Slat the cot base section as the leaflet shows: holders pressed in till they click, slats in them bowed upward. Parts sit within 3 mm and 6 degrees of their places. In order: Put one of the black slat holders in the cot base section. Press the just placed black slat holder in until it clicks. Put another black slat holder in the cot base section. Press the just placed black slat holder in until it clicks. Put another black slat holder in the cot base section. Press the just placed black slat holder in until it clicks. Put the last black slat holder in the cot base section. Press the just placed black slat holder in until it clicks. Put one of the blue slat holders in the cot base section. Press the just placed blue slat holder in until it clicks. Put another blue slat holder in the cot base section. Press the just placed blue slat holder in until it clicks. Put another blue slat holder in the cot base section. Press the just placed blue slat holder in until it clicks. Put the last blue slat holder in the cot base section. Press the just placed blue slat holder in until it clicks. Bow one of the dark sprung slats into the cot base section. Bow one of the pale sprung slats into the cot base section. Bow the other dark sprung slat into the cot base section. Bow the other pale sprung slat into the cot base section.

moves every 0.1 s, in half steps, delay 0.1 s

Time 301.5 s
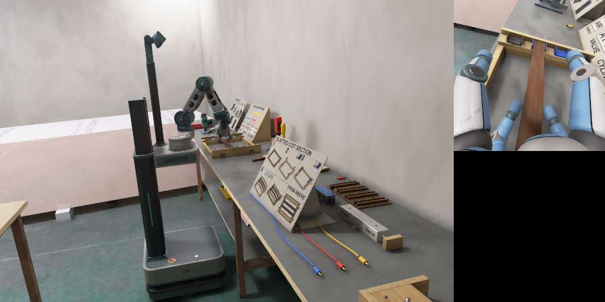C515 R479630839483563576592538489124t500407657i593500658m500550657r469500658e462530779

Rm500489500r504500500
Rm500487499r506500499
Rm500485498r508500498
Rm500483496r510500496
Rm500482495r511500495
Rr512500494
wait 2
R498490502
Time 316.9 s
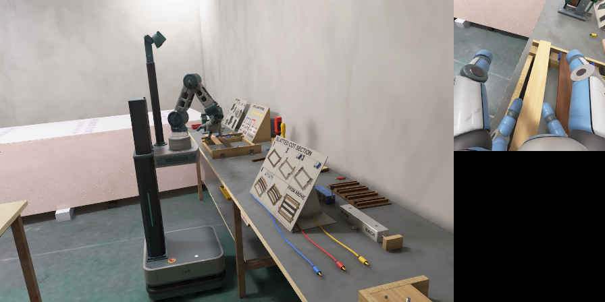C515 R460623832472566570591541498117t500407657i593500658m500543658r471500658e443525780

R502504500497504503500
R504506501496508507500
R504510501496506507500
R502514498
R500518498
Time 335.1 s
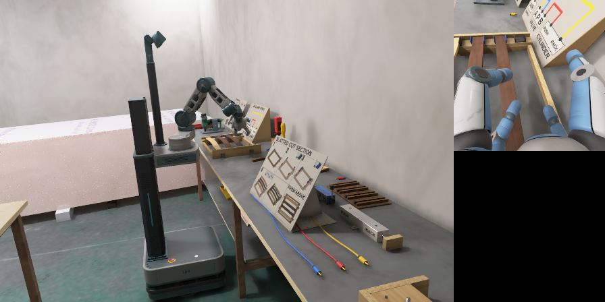C515 R518618823514562577574545450085t500449658i593500658m500552657r465500658e464531773

R570500421500560500500
R573500420498560500500
R570500421498560498500e481494502
R572500422498560498500e486496507
R572500422498560498500e491496512
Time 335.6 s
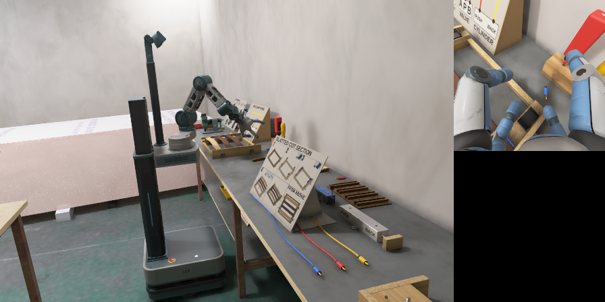C515 R538618802552562559538545419085t500449658i593500658m500552657r465500658e460528770

R575500420498560500500
R573498420498560500500
R573498418498560500500
R573500418498562500500
R575500418498562498500
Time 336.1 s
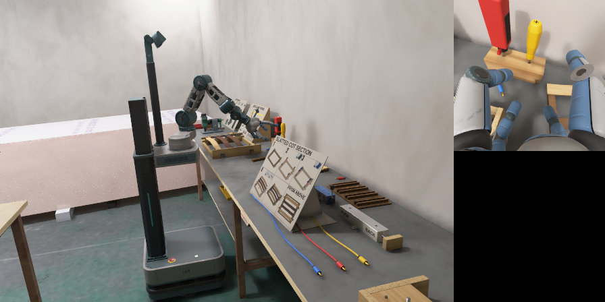C515 R558618780575562524491545411085t500449658i593500658m500552657r465500658e461528773

R575498418498560498500
R573498418498560500500
R573498418498562500500
R573498418496562499500
R574500416496560499500e580556519
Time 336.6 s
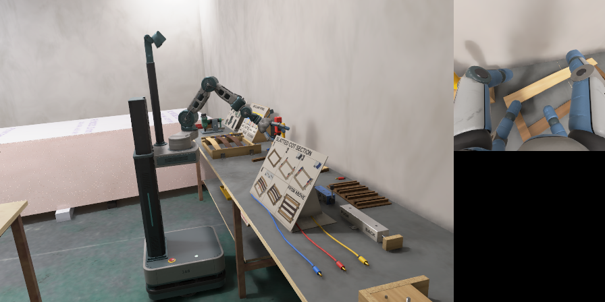C515 R577618756576562481446545429085t500449658i593500658m500552657r465500658e473532779

R574500416498560500500
R574500416498562500500
R571500417498560500500
R564510424498554500500
R556516432498548500500
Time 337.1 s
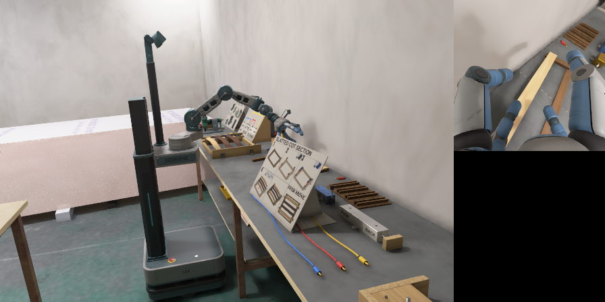C515 R596618732555562444417544467084t500449658i593500658m500552657r465500658e497549780

R544528450498538500500
R524544473498522500500
R508548491
R500536500
R502522500
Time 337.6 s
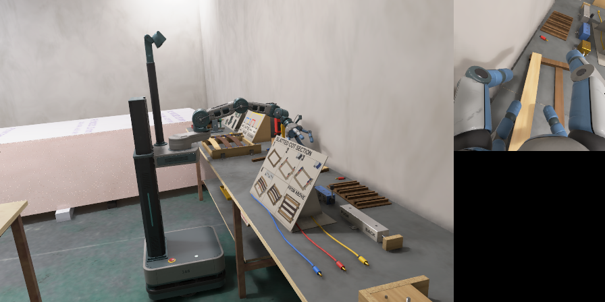C515 R604626721537562431410544491084t500449658i593500658m500552657r465500658e516568776

R500510500
R500504500
hold
hold
R503516503
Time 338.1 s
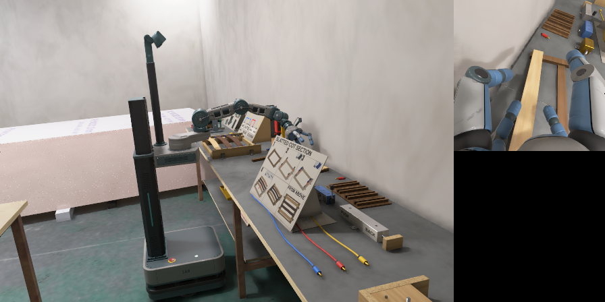C515 R604629721538561431411544490084t500449658i593500658m500552657r465500658e517570776

R505532505502502498500
R507536506
R503532503
R502522502
R500516500
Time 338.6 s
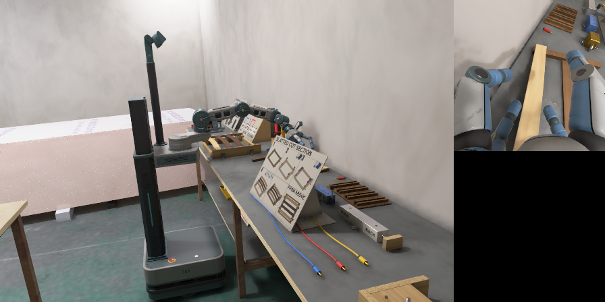C515 R605636722537562431411544492084t500449658i593500658m500552657r465500658e518575776

R500510500
R500508500
hold
hold
hold
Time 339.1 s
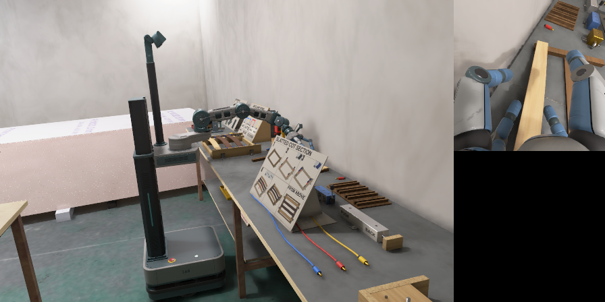C515 R605639722538562431411544491084t500449658i593500658m500552657r465500658e519576776

Rm500489500r509500500
Rm500487500
hold
Rm500487499r505500499
Rm500485498r508500497
Rm500484497r510500496
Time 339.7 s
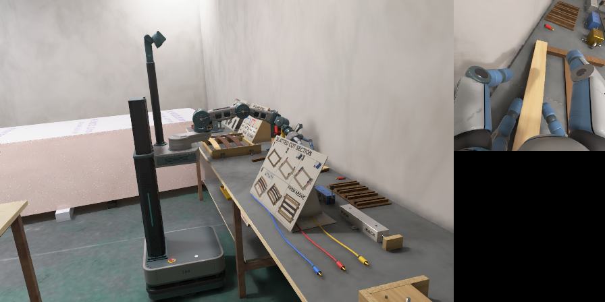C515 R605639722538562431411544491076t500449658i593500658m500543659r471500659e519576776

Rm500482495r513500495
Rm500481495r515500494
Rr516500493
hold
hold
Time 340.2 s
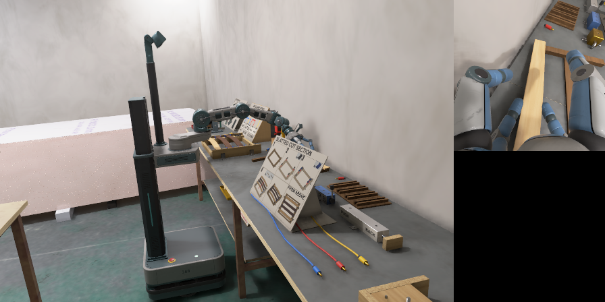C515 R605639722538562431411544491076t500449658i593500658m500543659r472500658e519576776

R500480500
R500456500
R498430500
R494416499
R476422499500490500500
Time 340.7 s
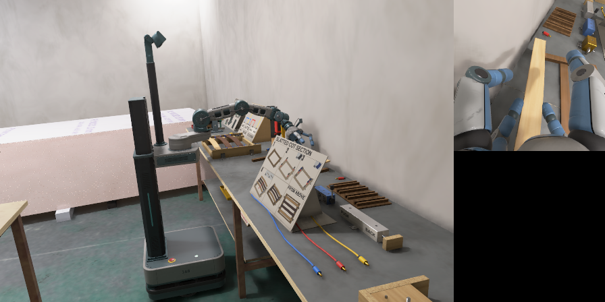C515 R605629722538562431411545491076t500449658i593500658m500543659r473500657e518572776

R451436500500480502500e429396507
R423454504500472502500
R405476506500462500500
R390496507502456500500
R378500515502450502500
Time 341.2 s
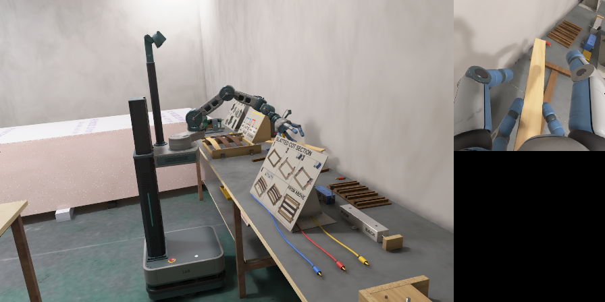C515 R589616723554561442416544469076t500449658i593500658m500544659r473500657e497547777

R375504518501444504500
R376504526503442505500
R383504532503442503500
R392504538502442502500
R400502544502442502500
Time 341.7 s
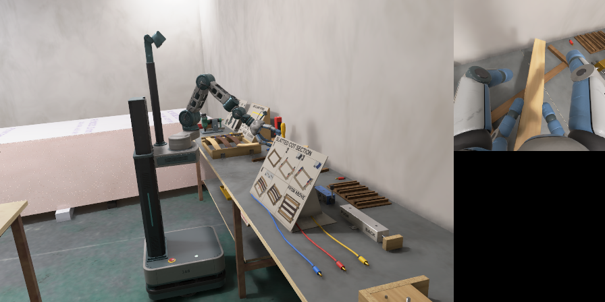C515 R558617731574562475441543432076t500449658i593500658m500544659r473500657e465527770

R409502552502440502500
R416502557502438502500
R422502565502438502500
R429500571502440502500
R436502578502440502500e494500480
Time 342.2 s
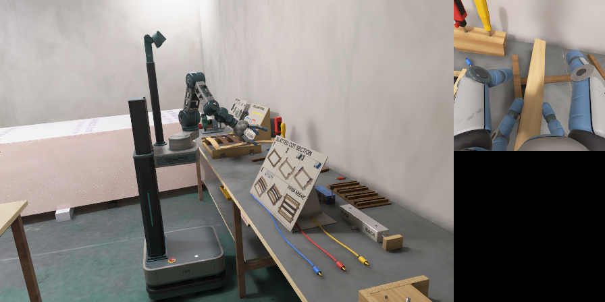C515 R535616747576563515483543411076t500449658i593500658m500544659r473500657e450523763

R441504583502438502500e501498484
R450504587500438502500
R455502595499438504500
R463502603499438504500
R472504609499438504500
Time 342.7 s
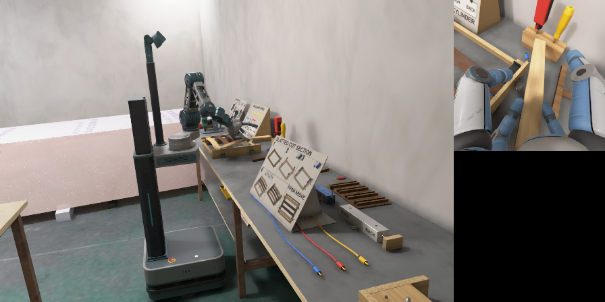C515 R520616772557564551530542414076t500449658i593500658m500544659r474500657e448523761

R479504616500440502500
R486502622500440502500
R493500627500442502500
R499500629500442500500
R506500632500444500500e559530537
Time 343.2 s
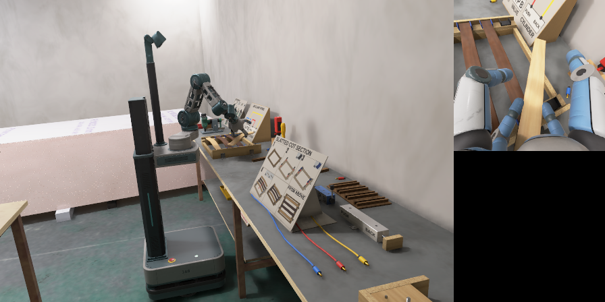C515 R515617804522565572570542441076t500449658i593500658m500544659r474500657e457525766

R514500632500448500500
R518500635500450500500
R523504628500454498500
R522512605500462498500
R516520577500474498500
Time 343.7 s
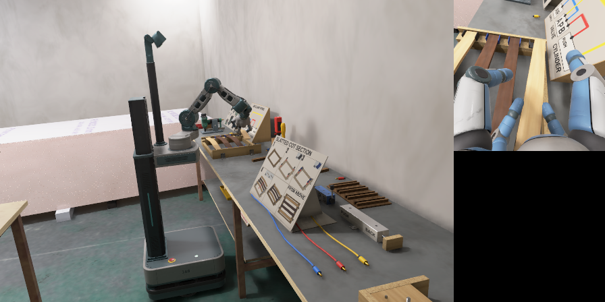C515 R518617839487566574589541479076t500449658i593500658m500544659r474500657e475534778

R511524541502486500500
R507522516
R506512501500500498500
hold
hold
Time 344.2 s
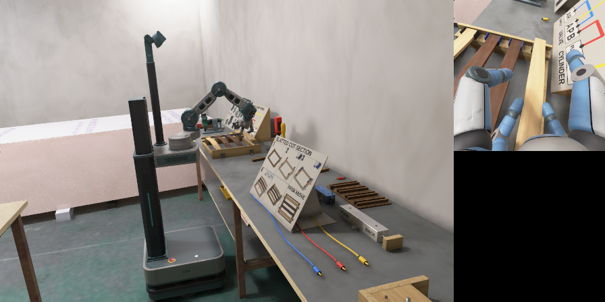C515 R519622847480566572590541488076t500449658i593500658m500544659r474500657e485540784

hold
hold
R500502500
R497510497501500494500
R493520494501500488500
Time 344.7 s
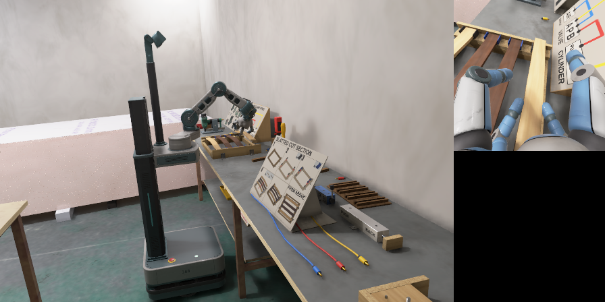C515 R519623847480566572591541488076t500449658i593500658m500544659r474500657e484540784

R495522497500500490500
R496520499
R502518500
R500512500
R499506506
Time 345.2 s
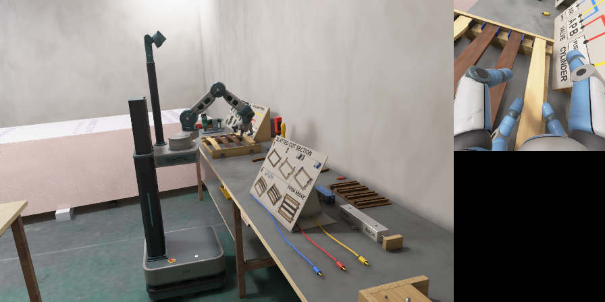C515 R519628847484567573593536488076t500449658i593500658m500544659r474500657e483541784

R498504508
R499504506502500498500
R500504500504500499500
R498506498506500501500
R500508498506500501500
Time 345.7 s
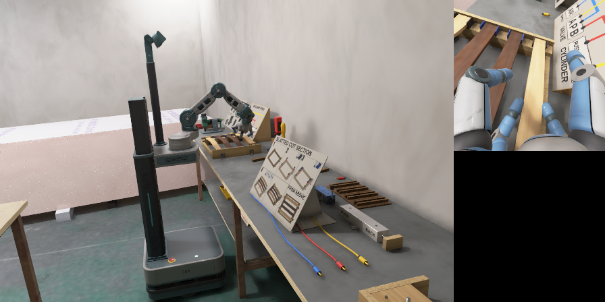C515 R518629847484565574593536489076t500449658i593500658m500544659r474500657e484542784

R501508496504500501500
R501508496
hold
hold
hold
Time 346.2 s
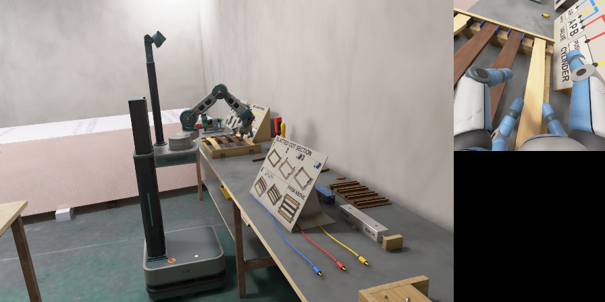C515 R518631847483563575592537490076t500449658i593500658m500544659r474500657e486544783

Rm500511500r491500499
Rm500515500r492500498
Rm500515500r492500498
R500500500502500500500m500507500r492500500
Rm500498499r497500502
Rm500494499r500500502
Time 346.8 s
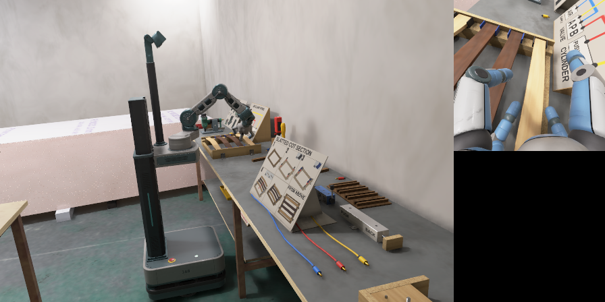C515 R518631847483563576592537490090t500449658i593500658m500558659r464500655e486544783

Rm500494499
hold
Rm500498499
Rr501500500
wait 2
R500478498
R498454498e478480499
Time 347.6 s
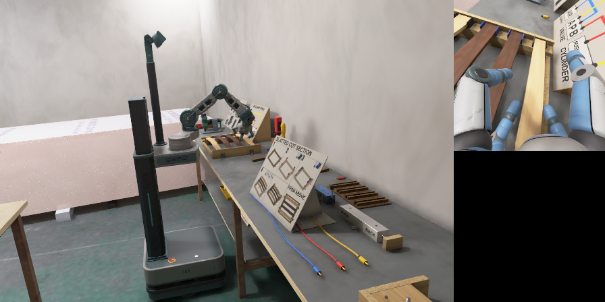C515 R518631847483563576592537490084t500449658i593500658m500551658r465500657e486544783

R492434490
R484428480
R470432461
R459442446
R459452446
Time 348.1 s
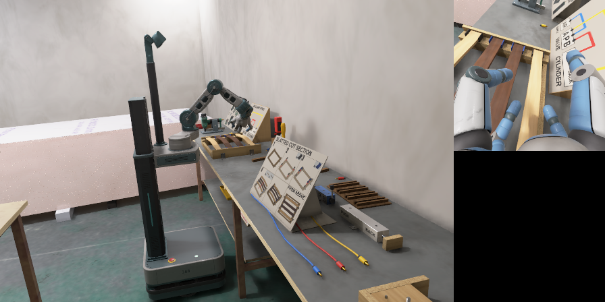C515 R515615842484563576593536489084t500449658i593500658m500551658r465500657e477535781

R465464454
R475476466
R482484478
R490492490
R497498495
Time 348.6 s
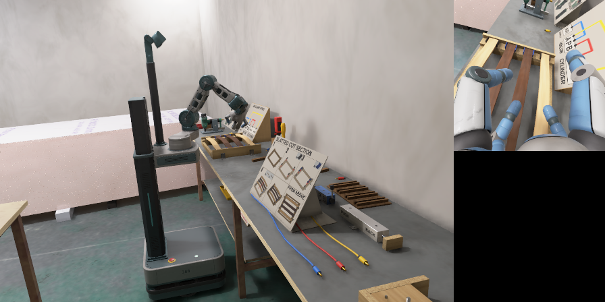C515 R507606832484563576593536489084t500449658i593500658m500551658r465500657e468528776

hold
hold
hold
R490470490t500484500i474500500m500516500r467500500
R481446482t500472500i486500500m500528500r455500500
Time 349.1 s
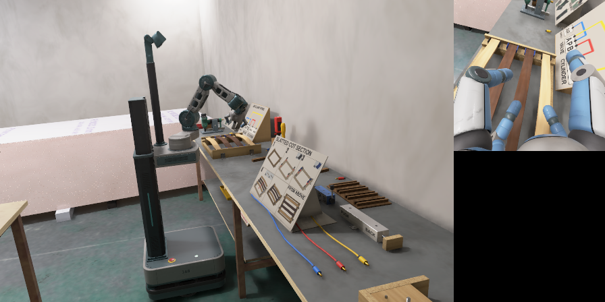C515 R507606831483563576592537490084t500449658i593500658m500551658r465500657e468528776

R483456484t500464500i504500499m500537500r450500500
Rt500474499i516500498m500529499r466500498
Rt500486499i513500499
Rr493500499
hold
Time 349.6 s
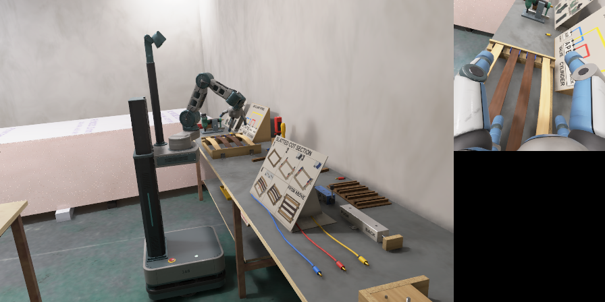C515 R504599829484563576592537490161t500408658i592500657m500591658r409500658e464525776

hold
hold
hold
hold
hold
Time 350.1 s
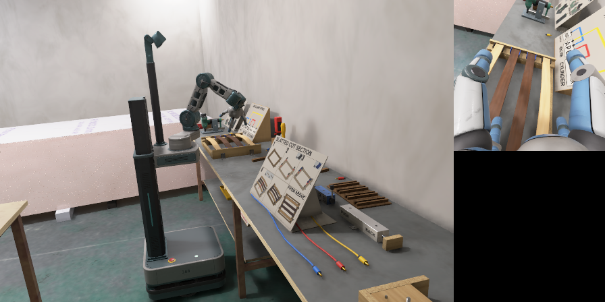C515 R504599828483563576592537490161t500406658i594500657m500593657r406500657e464525776

hold
hold
hold
hold
hold
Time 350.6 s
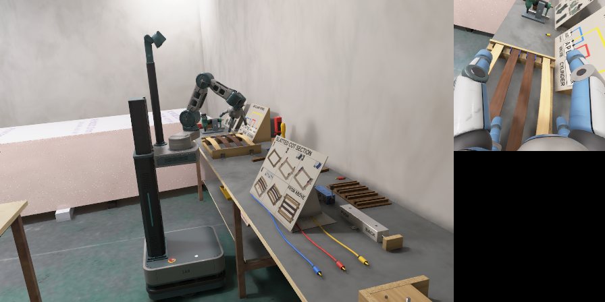C515 R504599828483563576592537490161t500406658i594500657m500593657r406500657e464525776

done
